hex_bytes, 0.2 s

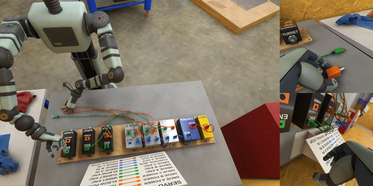R -353 758 90, 22 49 -84, 93 16 34, 20, tips 12 16 104, 12 62 105, 5 36 62, -8 34 55. L -470 943 409, -67 74 -5, -7 -1 100, 16, tips 13 -20 104, 12 -59 106, 5 -36 62, -9 -34 55. Base. Camera 1778, 4 87 49, 100 -4 0

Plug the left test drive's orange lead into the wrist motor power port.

800800800800800800BFE800800800800800800800800800800800800800800800800800800E188027CF7FD80283D800800800800800800800800800800
